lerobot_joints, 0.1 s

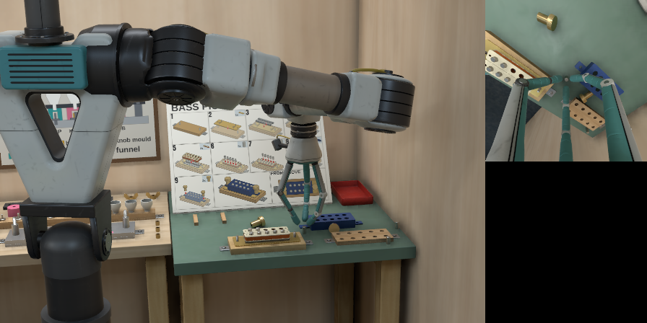R joints 58 65 -72 108 74 -83 107, 517 -380 37, 0 0 -100, 41 -91 0, 18, tips 0 -16 200, 14 8 200, -13 8 200. Torso joints 440. Base. Camera -1154 -473 653, 95 13 -27, 13 -99 -3
{"j1.pos": 58.1, "j2.pos": 64.7, "j3.pos": -72.5, "j4.pos": 107.7, "j5.pos": 73.5, "j6.pos": -82.9, "j7.pos": 107.4, "grip.pos": 11, "thumb_x.pos": 0.0, "thumb_y.pos": -15.6, "thumb_z.pos": 199.8, "index_x.pos": 13.7, "index_y.pos": 7.8, "index_z.pos": 199.9, "middle_x.pos": -13.4, "middle_y.pos": 7.7, "middle_z.pos": 199.9, "t1.pos": 439.8, "forward.pos": 0.0, "left.pos": 0.0, "turn_left.pos": 0.0}

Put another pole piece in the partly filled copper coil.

{"j1.pos": 57.9, "j2.pos": 64.3, "j3.pos": -74.6, "j4.pos": 106.5, "j5.pos": 72.6, "j6.pos": -80.6, "j7.pos": 107.2, "grip.pos": 10, "thumb_x.pos": 0.0, "thumb_y.pos": -15.1, "thumb_z.pos": 199.3, "index_x.pos": 13.6, "index_y.pos": 7.6, "index_z.pos": 199.9, "middle_x.pos": -13.3, "middle_y.pos": 7.7, "middle_z.pos": 200.0, "t1.pos": 439.9, "forward.pos": 0.0, "left.pos": 0.1, "turn_left.pos": 0.0}
